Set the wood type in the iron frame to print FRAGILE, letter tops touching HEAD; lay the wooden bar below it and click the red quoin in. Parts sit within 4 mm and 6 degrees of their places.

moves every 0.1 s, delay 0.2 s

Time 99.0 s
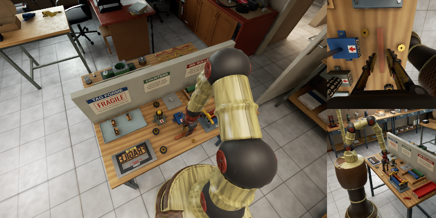C558 R538740356500600500547500412034e540571324

R501507499
hold
hold
hold
hold
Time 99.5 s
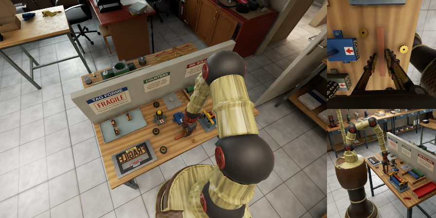C558 R537744356500600500547500412025e539575327

hold
hold
R501493499
R500486499
R500475499
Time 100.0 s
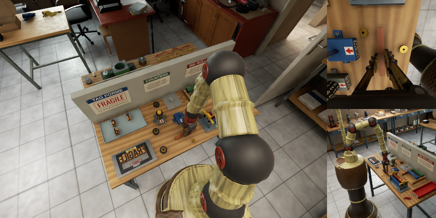C558 R537744356500600500547500412019e539575327

R498469497
R491472494
R482482488
R469492481
R459497476500501500500
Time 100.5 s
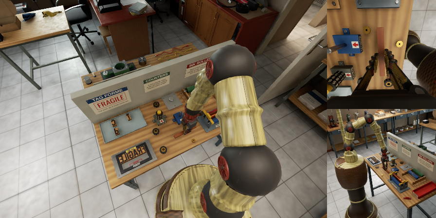C558 R534732355500600500547500412019e538565320

R453499472
R450499469
R449498468
R449498469
R450499469499501501500
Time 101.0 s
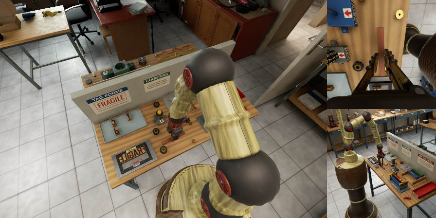C558 R512731341501600501546500411019e524563312

R450499468
R449499468
R449499469500501502500
R449499469
R449498469499501501500
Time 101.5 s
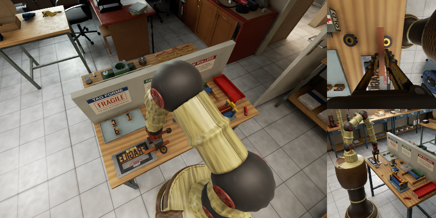C558 R485731326501600501546500411019e506562302

R450498470
R454499472
R463501477
R474502483
R486506491
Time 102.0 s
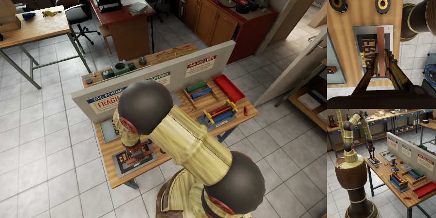C558 R460731311501600501545500411019e491564291

R495509496
R499508499500501501500
R500505500
R501502499
hold
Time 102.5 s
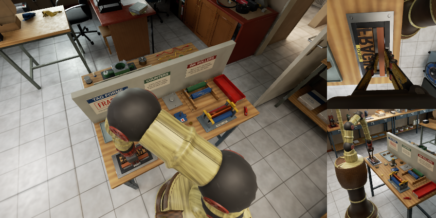C558 R454735307500600500544500410019e485568289

hold
hold
hold
R501500499499499501500
R501503498499499503500
R501504498499500503500
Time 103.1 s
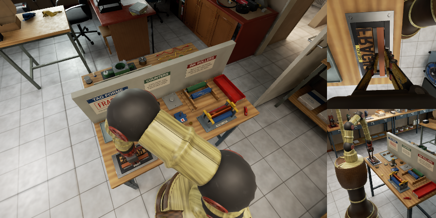C558 R454736307500600500544500410019e484568289

R501504499
R501503500500500501500
R503502500
R503501500
R503501499
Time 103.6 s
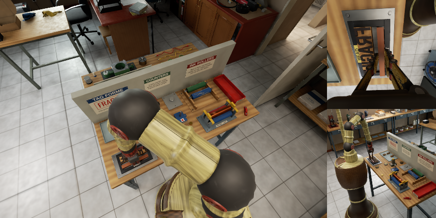C558 R454739307497600499545500410019e484570290

R502503499
R501503498501500499500
R500503498501500497500
R499502498
R500501499501500499500
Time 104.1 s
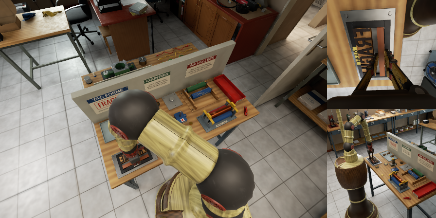C558 R454741307497600499544500410019e483572291

hold
hold
hold
R501499499500500500510
R501499499500500500505
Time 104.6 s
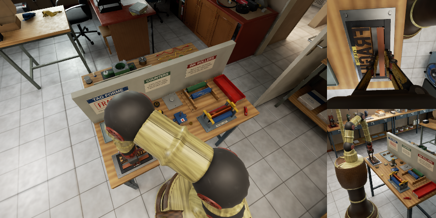C558 R454742307500600500544500410019e481573291

hold
hold
hold
hold
hold
hold
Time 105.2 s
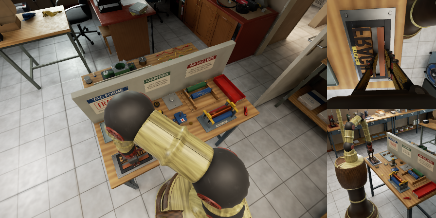C558 R454742307500600500544500410024e481573291

R502493499
R504484500500501500503
R511470504500503500500
R522458509500506500504
R536447516500511500500
R546442521500514500500
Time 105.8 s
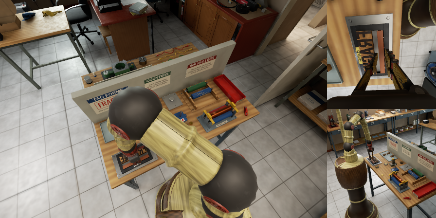C558 R457733308500600500542500409024e486567289

R553446524500516500500
R556455525500518499500
R557470525500518498500
R556482526500518498500
R557492526500518498500
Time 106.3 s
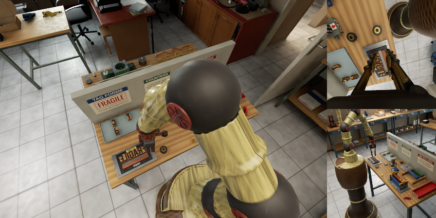C558 R481707320498600500515500401028e512547285

R558497526500518498500
R558499526500518499500
R558499526501518499500
R558499526501517498500
R558499526501517498500
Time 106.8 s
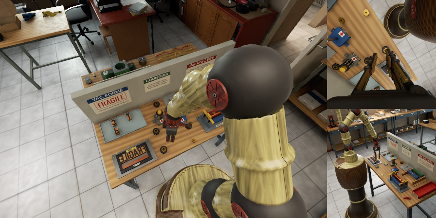C558 R511705334498600499483499401028e529544288

R558499526501518498500
R558500526500518498500
R558500526500518499500
R558499527501518499500
R559499526501518498500
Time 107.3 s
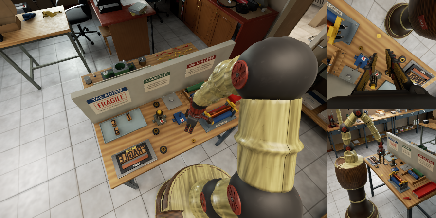C558 R540705348499600499453499412028e541545295

R559499526500518498500
R558499526500518499500
R558500526500517499500
R558500526500518498500
R557500526500518498500
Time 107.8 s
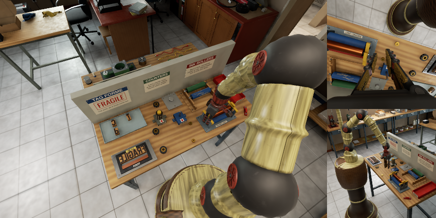C558 R570705362498600500428499431028e555549303

R557499526501518499500
R557499526501518499500
R557499526500518499500
R557499526500517498500
R556499526500517498500
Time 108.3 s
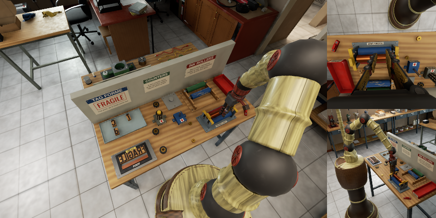C558 R600705375499600500409499458028e570557311

R556499526501518499500
R556499526501518499500
R556499525501517499500
R555499526501517499500
R554502525500517499500
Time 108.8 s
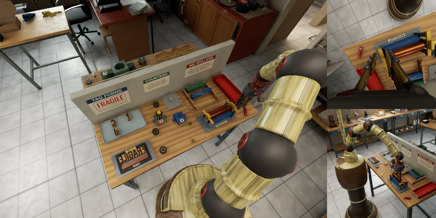C558 R629705389499600500401499488028e585568319

R550512523500516499500
R543523520501514498500
R531538514501511498500
R519548508501507499500
R507551503
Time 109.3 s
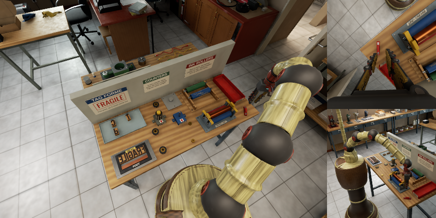C558 R655712401499600499401499517028e599588328

R501544500
R498531498
R498519498
R499507499
hold
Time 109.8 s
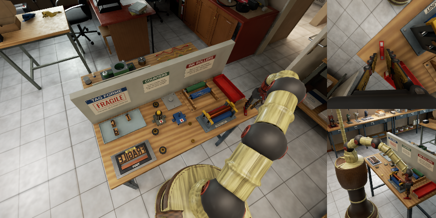C558 R659735403499600500402499521028e605606333

hold
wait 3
R497498498
hold
hold
hold
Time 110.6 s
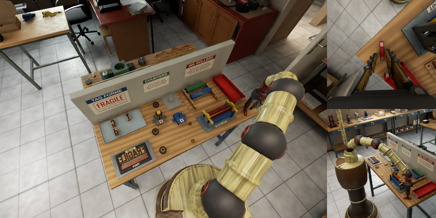C558 R659736403500600500402500521028e605608333

R498500498
R497504497
R497509497
R498511498500501499472
R499510499
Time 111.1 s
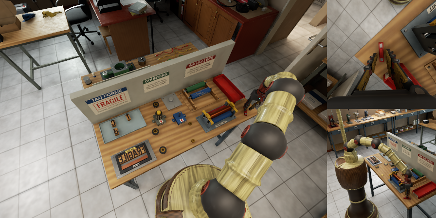C558 R658738402500600500402500521028e605608333

R499505499500500500500
R499501499
hold
hold
hold
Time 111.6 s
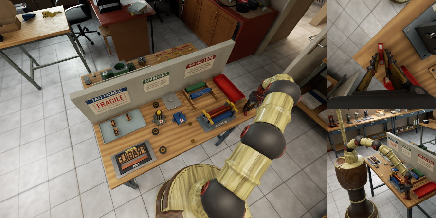C558 R658742402500600500402500521012e606611334

hold
hold
R499491499
R499482499
R499466499
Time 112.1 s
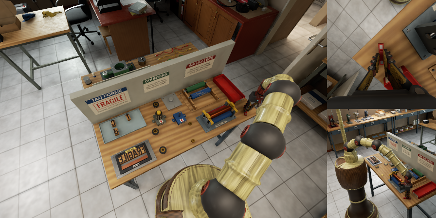C558 R658742402500600500402500521011e606611334

R498453498
R498440499
R495436497
R486441493500502500500
R473452486500503500500
